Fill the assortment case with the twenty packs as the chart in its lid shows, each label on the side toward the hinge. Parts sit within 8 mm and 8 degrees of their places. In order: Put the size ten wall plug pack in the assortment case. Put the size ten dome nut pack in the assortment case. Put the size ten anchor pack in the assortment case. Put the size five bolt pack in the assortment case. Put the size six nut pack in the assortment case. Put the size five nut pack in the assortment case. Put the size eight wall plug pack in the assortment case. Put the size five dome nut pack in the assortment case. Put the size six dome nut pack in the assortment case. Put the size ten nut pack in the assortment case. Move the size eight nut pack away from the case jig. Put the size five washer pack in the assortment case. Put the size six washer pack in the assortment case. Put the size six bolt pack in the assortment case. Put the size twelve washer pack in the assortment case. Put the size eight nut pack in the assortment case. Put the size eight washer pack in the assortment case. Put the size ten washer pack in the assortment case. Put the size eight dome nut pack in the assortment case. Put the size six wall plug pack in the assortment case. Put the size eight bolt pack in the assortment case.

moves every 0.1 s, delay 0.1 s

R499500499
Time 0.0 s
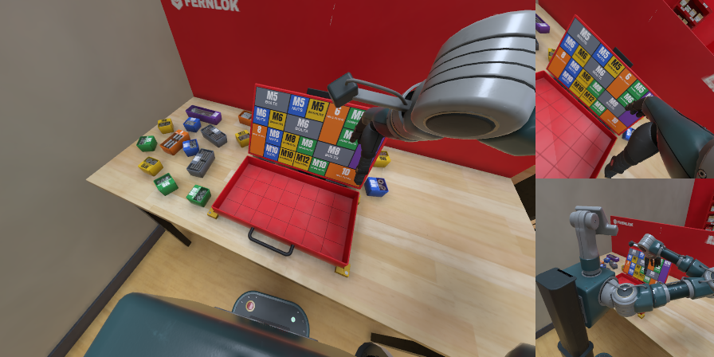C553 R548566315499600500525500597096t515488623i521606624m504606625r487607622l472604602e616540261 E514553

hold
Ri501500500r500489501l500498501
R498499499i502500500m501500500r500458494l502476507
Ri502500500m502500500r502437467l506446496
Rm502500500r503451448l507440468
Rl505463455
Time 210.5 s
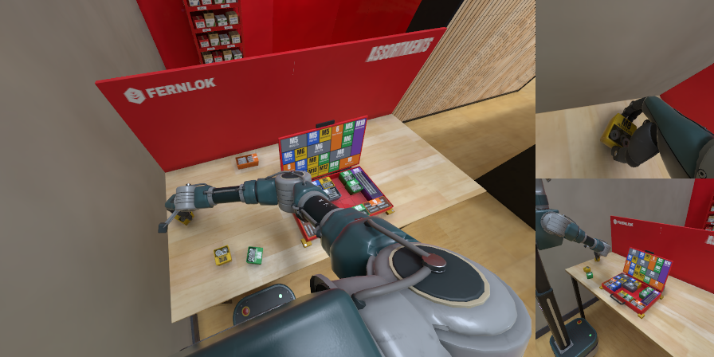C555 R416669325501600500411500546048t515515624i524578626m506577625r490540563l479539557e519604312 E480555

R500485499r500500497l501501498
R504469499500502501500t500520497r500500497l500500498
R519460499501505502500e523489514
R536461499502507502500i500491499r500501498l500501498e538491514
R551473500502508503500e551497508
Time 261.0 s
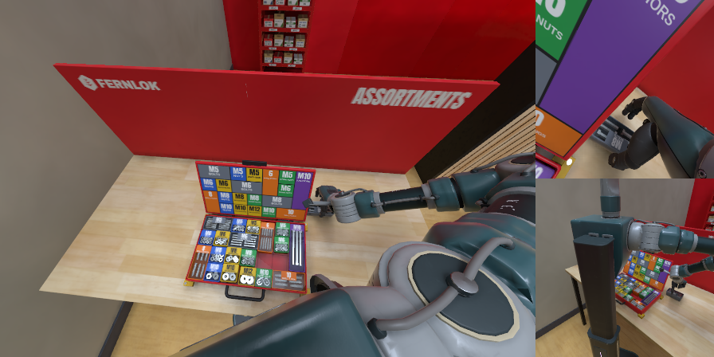C555 R555663332500600501508499600071t515504624i524590625m506590625r490540566l479539560e612559289 E480555

R500511499t500512500i500488500m500488500
Rt500511500i500488500m500488500
Rt500499500i500499500m500499500
Rt501509499i500497499m500497498r500500499l500500499
Rt501520497i499493499m500494498r500500497l500500497
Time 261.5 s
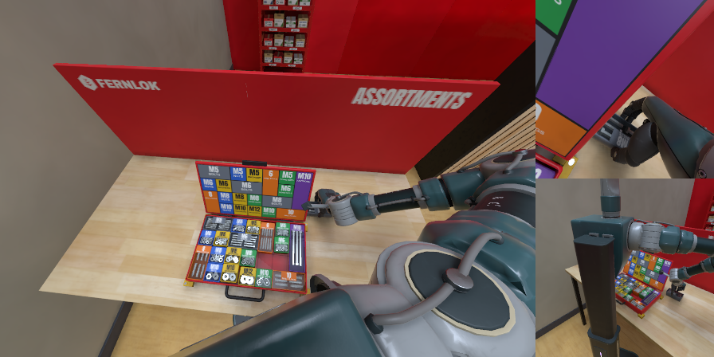C555 R555667332500600500509500600051t515512625i524578626m506579626r490540566l479539560e610562292 E480555

R499500499t502525495i499489498m500490497
Rr500500497l501500497
Rt502525495i499486498m499487497r500500497
R499497499r500500497l501501498
R500484500r500500497l500500498
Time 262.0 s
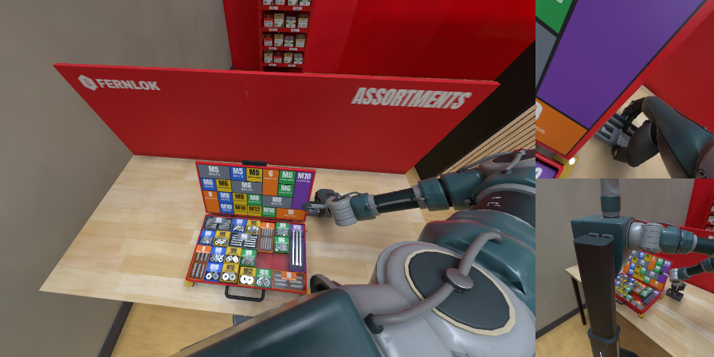C555 R555667332500600500509500600048t515515624i524578625m506578625r490540561l479539556e610562292 E480555

R501469501500497500500r500500497l500500498
R505459502498489500500
R508457502496480500500r500501498l500501498
R509469498495473500500
R507483493496469500500
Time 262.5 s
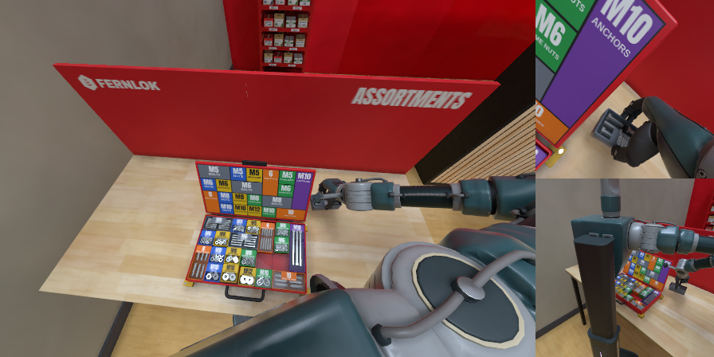C555 R557651333501600495488505599048t515515624i524578625m506578625r490541558l479540552e618555278 E480555

R506490488497467500500r499501499l500501499
R504490482498468500500
R502490479499470500500e500476491
R500491477499472500500m500488497r500501499l500501499e498471500
R499493477499473500500e496474504
